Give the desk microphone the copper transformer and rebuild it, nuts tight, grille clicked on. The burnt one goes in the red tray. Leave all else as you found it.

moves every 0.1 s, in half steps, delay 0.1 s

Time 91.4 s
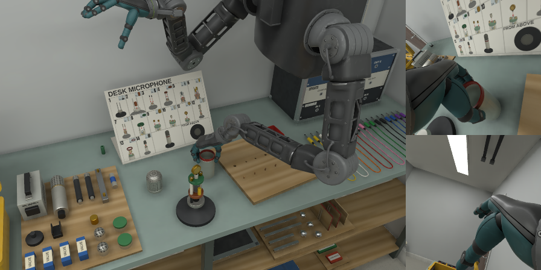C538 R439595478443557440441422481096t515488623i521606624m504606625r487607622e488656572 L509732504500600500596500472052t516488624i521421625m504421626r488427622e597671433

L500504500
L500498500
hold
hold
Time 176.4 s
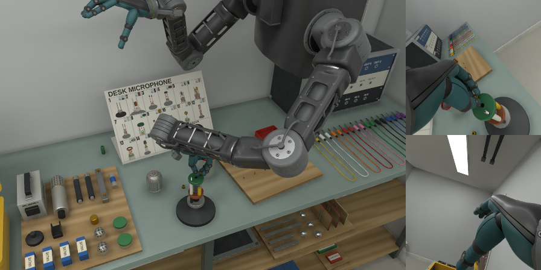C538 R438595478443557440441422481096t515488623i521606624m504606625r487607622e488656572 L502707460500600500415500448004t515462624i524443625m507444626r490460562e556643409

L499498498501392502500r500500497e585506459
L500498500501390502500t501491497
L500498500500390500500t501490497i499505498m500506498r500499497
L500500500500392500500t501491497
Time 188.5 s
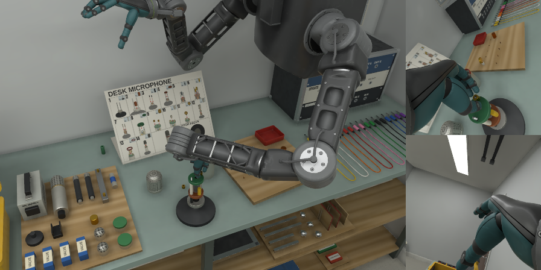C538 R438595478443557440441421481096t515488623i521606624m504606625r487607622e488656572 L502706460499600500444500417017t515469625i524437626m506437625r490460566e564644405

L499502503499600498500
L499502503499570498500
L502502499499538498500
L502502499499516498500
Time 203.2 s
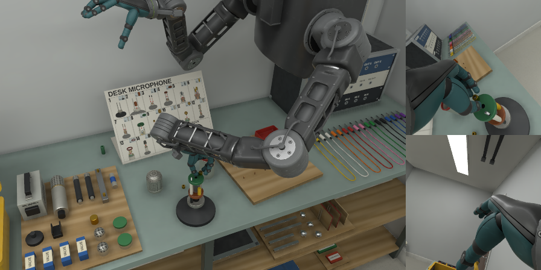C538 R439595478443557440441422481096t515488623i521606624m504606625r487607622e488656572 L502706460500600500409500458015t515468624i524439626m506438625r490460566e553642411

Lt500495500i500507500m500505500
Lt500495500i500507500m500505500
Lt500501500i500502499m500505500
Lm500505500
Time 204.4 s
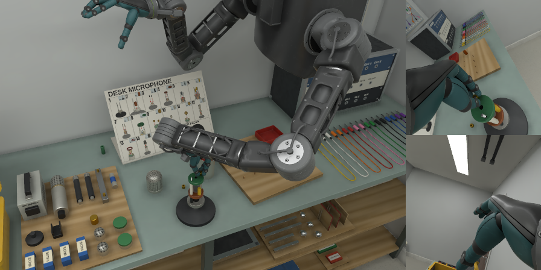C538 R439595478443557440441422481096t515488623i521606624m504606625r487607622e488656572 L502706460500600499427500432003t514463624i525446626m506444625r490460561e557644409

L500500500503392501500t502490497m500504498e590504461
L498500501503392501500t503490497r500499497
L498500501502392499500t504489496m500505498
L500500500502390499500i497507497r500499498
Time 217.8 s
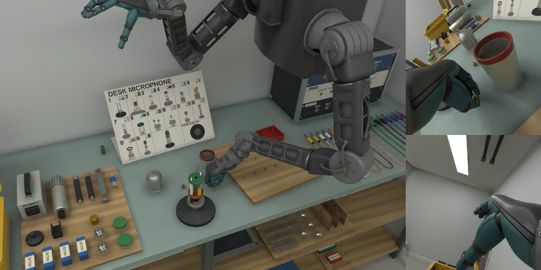C538 R439595478443557440441422481096t515488623i521606624m504606625r487607622e488656572 L518746485500600501597500525004t515463624i524444625m507445625r490457556e608670435

L500510500
L500510500
L500510500
L500508500
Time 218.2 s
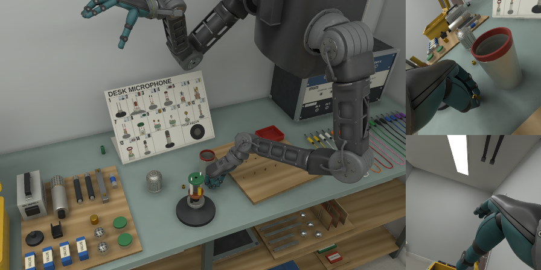C538 R439595478443557440441422481096t515488623i521606624m504606625r487607622e488656572 L518748485500600500597500525004t515463624i524444625m507445625r490457556e608670435

L500508500
L500506500
L500506500
L500500500t501491497m500503498
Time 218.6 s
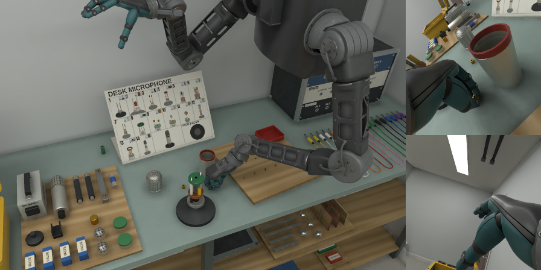C538 R439595478443557440441422481096t515488623i521606624m504606625r487607622e488656572 L518749485500600501597500525004t514463624i524444625m507445625r490457556e608670436

Lr500500499
Lm500503499
Lt501492498i499506498
hold
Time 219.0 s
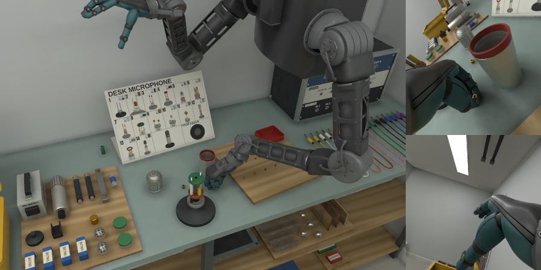C538 R439595478443557440441422481096t515488623i521606624m504606625r487607622e488656572 L518749485500600501597500525003t514462624i524443625m507445625r490457556e608670436

hold
Lt501495498i499503499m500502499
Lt500499500i499500500m500501500
Lt500502500i500498500m500498500
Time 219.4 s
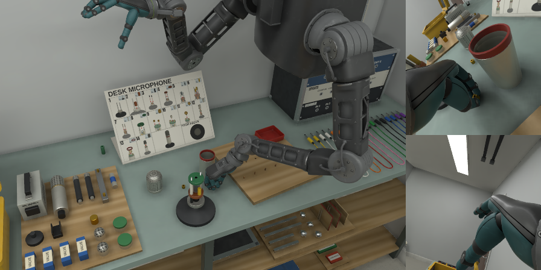C538 R439595478443557440441422481096t515488623i521606624m504606625r487607622e488656572 L518749485500600501597500525004t514463624i524444625m507445625r490457556e608670436

Lt500504500i500496500m500496500
Lt500506500i500494500m500491500r500501502
Lt500506500i500493500m500492500r500501505
Lt501506500i500497500m500496500r500501506
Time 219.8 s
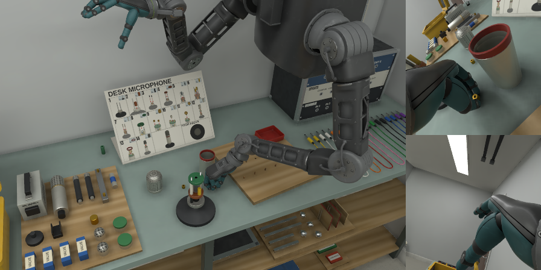C538 R439595478443557440441422481096t515488623i521606624m504606625r487607622e488656572 L518749486500600501597500525011t514466624i524440625m507441625r490457556e608670436

Lr500501505
L502494499r500501505
L502480499t500499500r500501504
L500460500500506500500
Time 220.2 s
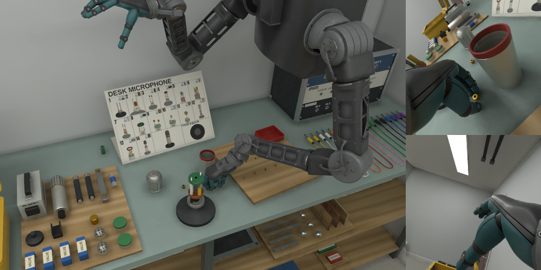C538 R439595478443557440441422481096t515488623i521606624m504606625r487607622e488656572 L518749485500600501597500525020t515472624i524436625m507436625r490459563e608670436

L500438500500516500500
L499426496500528500500t500499500r500500501
L498422494500534500500
L495422491500538500500e480468433
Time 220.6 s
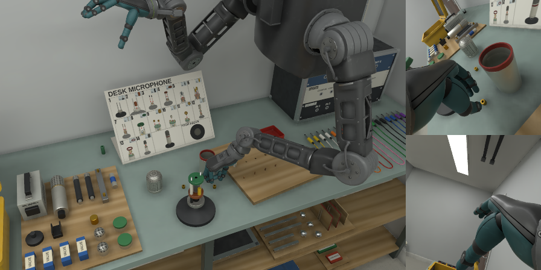C538 R439595478443557440441422481096t515488623i521606624m504606625r487607622e488656572 L518736485500600501599500512019t515470624i524437625m507436625r490460566e609666427

L492422490500538500500e475462430
L490424485500540500500
L488426481499540498500
L486428475499538498500
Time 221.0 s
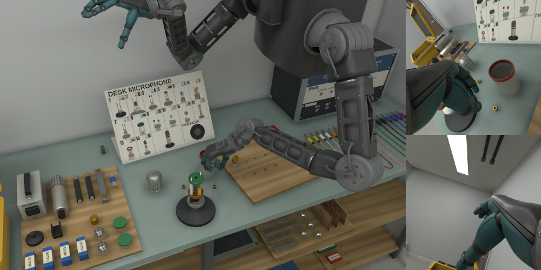C538 R439595478443557440441421481096t515488623i521606624m504606625r487607622e488656572 L516722483500600500599500488018t515470624i524437625m507436625r490460566e605660416

L483428472500538500500
L481432469500538500500
L477436462500540500500
L473442457500540500500
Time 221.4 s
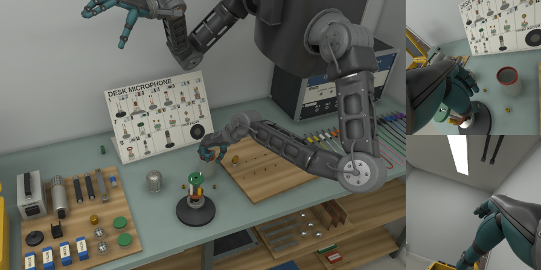C538 R439595478443557440441421481096t515488623i521606624m504606625r487607622e488656572 L513708477500600500593500462018t515470624i524437625m507437625r490460566e599650404

L469450452499540498500
L467462446501538497500
L461472442502538499500
L463490443500534500500
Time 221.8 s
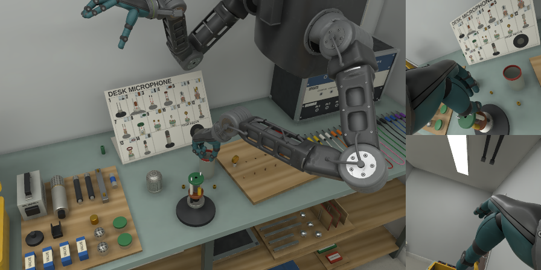C538 R438595478443557440441421481096t515488623i521606624m504606625r487607622e488656572 L505696466500600500577500436018t515470624i524437625m507437625r490460566e592636393

L470512456500528500500
L480528471502518499500
L492532486502510499500
L499524496
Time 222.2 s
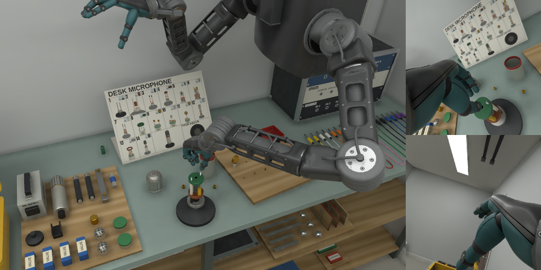C538 R439595478443557440441421481096t515488623i521606624m504606625r487607622e488656572 L500698458500600500565500424018t515470624i524437625m507436625r490460566e589634392

hold
hold
L500500500
hold
hold
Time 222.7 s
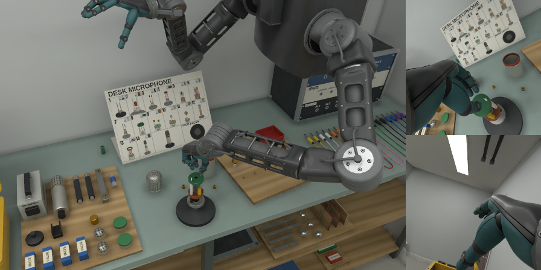C538 R439595478443557440441422481096t515488623i521606624m504606625r487607622e488656572 L500701458500600500564500423018t515470624i524437625m507437625r490460566e589635393

Lt500503501i500496502m500499500
Lt499514502i500483503m499490502r500502509
Lt500529502i499473502m499476503r499493535
Lt500536498i497465497m498464500r498467553
Lt501529496i497474496m498472499r498440544
Lm498480497r499445521
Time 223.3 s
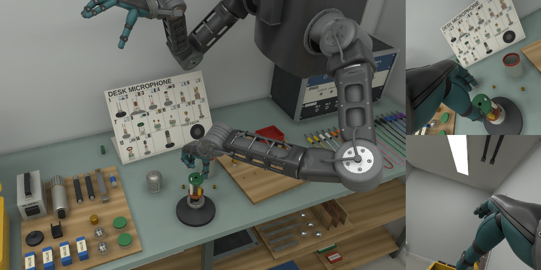C538 R439595478443557440441422481096t515488623i521606624m504606625r487607622e488656572 L500701458500600500564500423070t515496627i523409627m506414628r489454602e589635393

Lt500507498r499465503
Lr500484498
hold
hold
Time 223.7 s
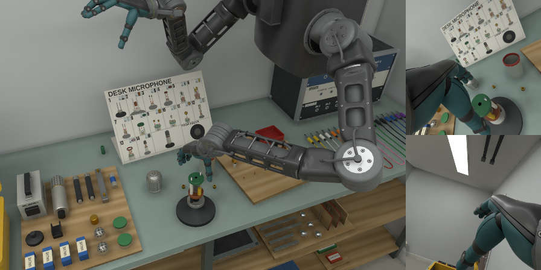C538 R439595478443557440441422481096t515488623i521606624m504606625r487607622e488656572 L500701458500600500564500423096t515512623i521395624m504394625r488396623e589635393

hold
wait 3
L497510499500498500500t500486502i500512501m500508500r500508500
L496520495t500482502i500516501m500512500r500512500
L496532495500498500500t500485501i500514501m500512500r500512500
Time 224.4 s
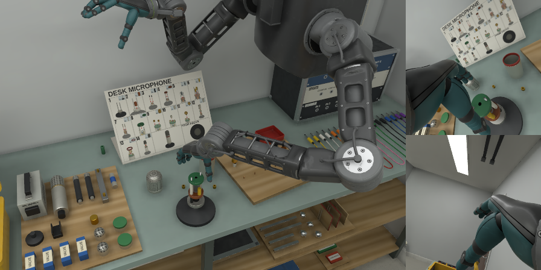C538 R439595478443557440441422481096t515488623i521606624m504606625r487607622e488656572 L500702458500600500564500423096t515510623i521398625m504395625r488395622e589635393

L497536497498498501500t500496500i500505500m500511500r500511500
L497532499t500498500i500502500m500505500r500505500
L498522501i501500500m500499500r500504500
L499512498t500493500i500502500m500499500
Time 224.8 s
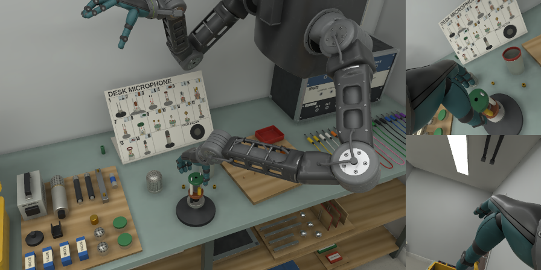C538 R439595478443557440441422481096t515488623i521606624m504606625r487607622e488656572 L499708457500600499565500424071t515496625i521411625m504410625r488410622e588637394

Lt500501500i500501500
Lt500498500i500503500m500503500
Lt500502500i500499500m500503500
Li500499500
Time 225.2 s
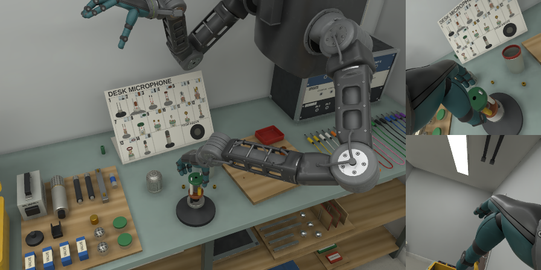C538 R439595478443557440441422481096t515488623i521606624m504606625r487607622e488656572 L499710457500600499565500424068t515494625i521413625m504409625r488411622e588638395

Lt500497500i500505500m500505500r500505500
Li500505500m500505500
Li500505500m500505500r500505500
Lt500497500i500505500m500505500r500505500
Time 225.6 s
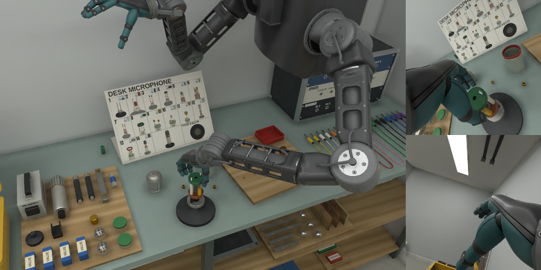C538 R439595478443557440441422481096t515488623i521606624m504606625r487607622e488656572 L499710457500600499565500424060t515491625i521417625m504415625r488415622e588638395

Lt500497500i500505500m500505500r499505500
Lt500497500i500505500m500505500r499505500
Lt500497500i500505500m500505500r500505500
Lt500496500i500505500m500505500r500505500
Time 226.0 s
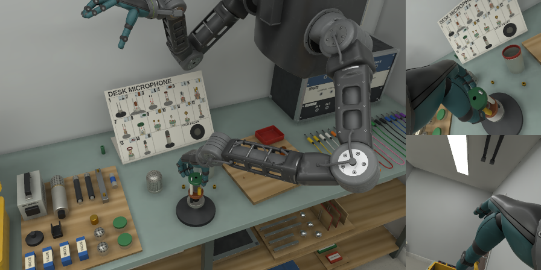C538 R439595478443557440441422481096t515488623i521606624m504606625r487607622e488656572 L499710457500600499565500424051t515488625i521422626m504422625r487422622e588638395

Lt500496500i500500499m500505500r500505500
Lt500500499i500501500m500501500r500505500
Lt500495499i500504499m500501499r500504500
Lt500489499i500508500m500503499
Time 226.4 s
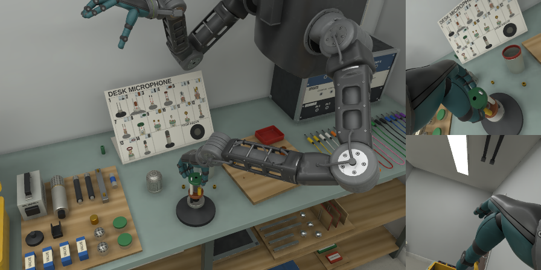C538 R439595478443557440441422481096t515488623i521606624m504606625r487607622e488656572 L499710457500600499565500424048t515486624i521423625m504423626r487428622e588638395

Lt501485499i500510499m500505499
hold
Lt501485498i499511498m500507499r500502500
hold
hold
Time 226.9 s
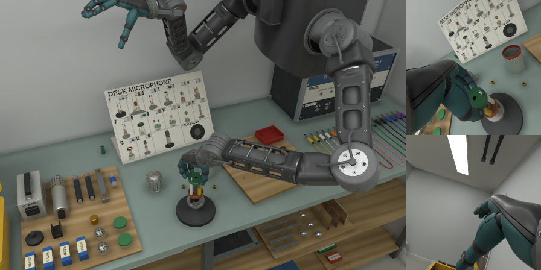C538 R439595478443557440441422481096t515488623i521606624m504606625r487607622e488656572 L499710457500600499565500424046t515485625i521424626m504424625r487429622e588638395

L500486500
L500468500
L499446498
L497436499
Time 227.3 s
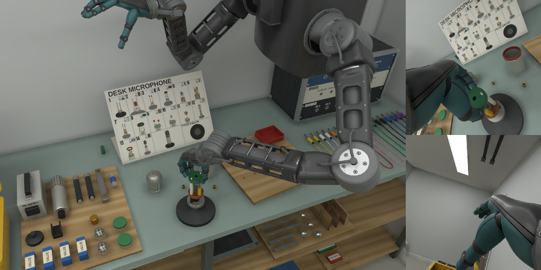C538 R439595478443557440441422481096t515488623i521606624m504606625r487607622e488656572 L499707457500600499565500424046t515485625i521424625m504424626r487431622e589637394

L483436494500504500500
L463446488502508499500
L442472484502510499500e452496503
L431504477499510498500e442506511
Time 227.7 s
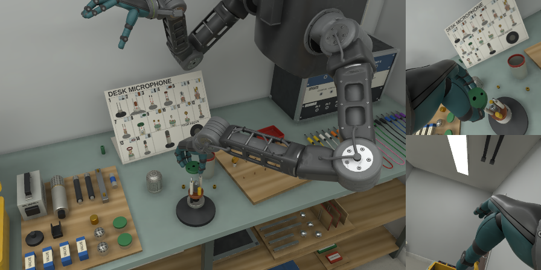C538 R439595478443557440441422481096t515488623i521606624m504606625r487607622e488656572 L496695456499600500563500423046t515485625i521424625m504425626r487431622e586634392

L427540477499512498500
L427564479500512500500
L436582479501512502500
L448592481501512502500
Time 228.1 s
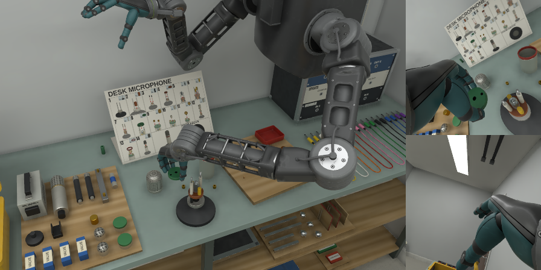C538 R438595478443557440441421481096t515488623i521606624m504606625r487607622e488656572 L481701451501600500557500418046t515485625i521424625m504425626r487431622e574637397

L458598486500512500500
L466602490498512501500
L473604491499514503500
L482604492499512503500
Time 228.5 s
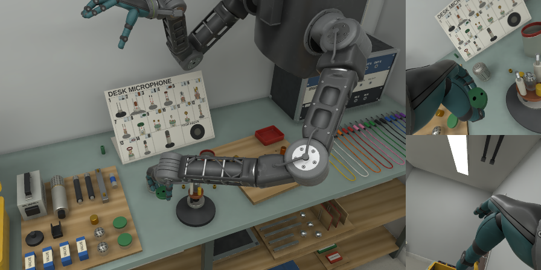C538 R438595478443557440441422481096t515488623i521606624m504606625r487607622e488656572 L472720448501600500550500413046t515485625i521424625m504425626r487431622e564645406

L487598494498510501500t500485497
L492590497498510501500
L496566500
L497540499
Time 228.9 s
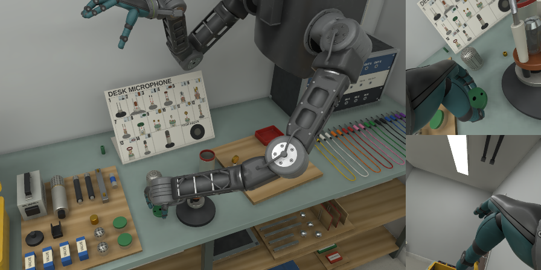C538 R439595478443557440441422481096t515488623i521606624m504606625r487607622e488656572 L470740447500600500542500409046t515485624i521424625m504425626r487431622e556652419

L499518498
L499506498500500500500
hold
hold
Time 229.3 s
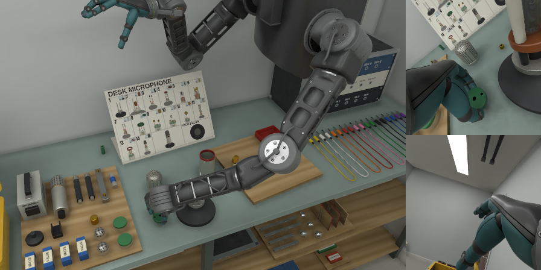C538 R439595478443557440441422481096t515488623i521606624m504606625r487607622e488656572 L470746447500600500541500409046t515485624i521424625m504425626r487431622e553653423

hold
L500502500
L500506500
L500510500
L500510500
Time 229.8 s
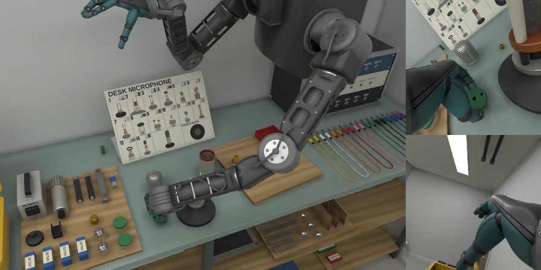C538 R439595478443557440441422481096t515488623i521606624m504606625r487607622e488656572 L469746447500600500541500409046t515485624i521424625m504425626r487431622e553653423

L500510500
L500510500
L500510500
hold
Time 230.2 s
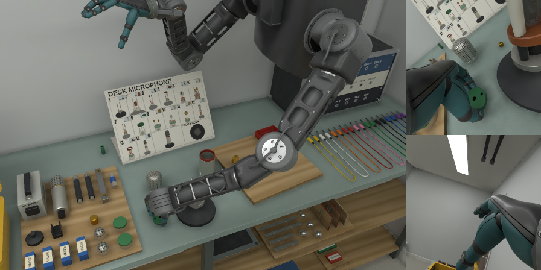C538 R439595478443557440441422481096t515488623i521606624m504606625r487607622e488656572 L469749447500600500541500409046t515485624i521424625m504425626r487431622e552654425

L500504500
L500506500
L500508500
L500500500
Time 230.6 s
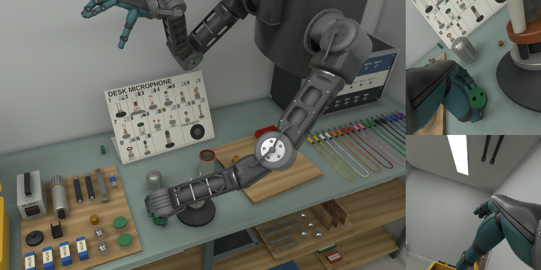C538 R439595478443557440441422481096t515488623i521606624m504606625r487607622e488656572 L469749447500600500541500409046t515485624i521425625m504425625r487431622e551654426

hold
L502500499
hold
hold
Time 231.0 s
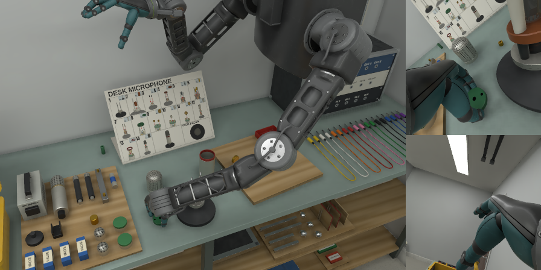C538 R438595478443557440441422481096t515488623i521606624m504606625r487607622e488656572 L469749447500600500541500409046t515486624i521425625m504425625r487431622e551654426

hold
Lt500491499i500505499m501503499
Lt500499500i500501500m500501500
Lt500502500i500498500m500498500r500498500
Lt500504500i500496500m500496500r500495500
Lt500508500i500490500m500488500r500486500
Lt500510500i500489500m500485500r500482500
Lt500505500m500486499
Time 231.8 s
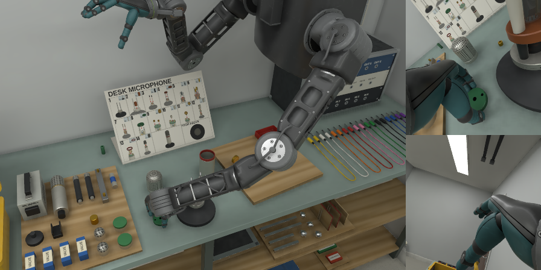C538 R439595478443557440441422481096t515488623i521606624m504606625r487607622e488656572 L469749447500600500541500409060t514492624i521417625m504418625r487422622e552654426

Lm500490499
Lm500498500
Lm500504500
L500494500
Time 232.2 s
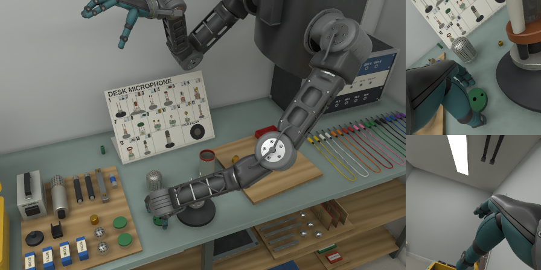C538 R439595478443557440441422481096t515488623i521606624m504606625r487607622e488656572 L470749447500600500541500409072t514495624i521412625m504406625r487411622e551654426

L500484500m500504500
L500474500
L500464500
L500466500
